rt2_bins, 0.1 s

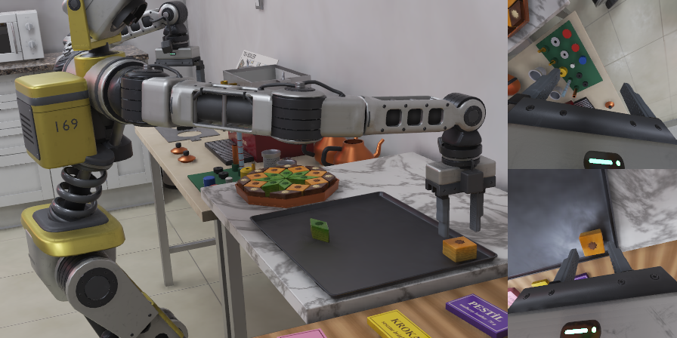R 481 -557 60, 0 0 -100, 97 -24 0, 52. L 340 301 221, 0 0 -100, -59 81 0, 110. Base. Camera -363 -1350 528, 46 84 -29, 86 -50 -7

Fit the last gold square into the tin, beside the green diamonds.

0 128 128 122 128 128 128 134 128 128 128 128 128 128 0 128 128 128
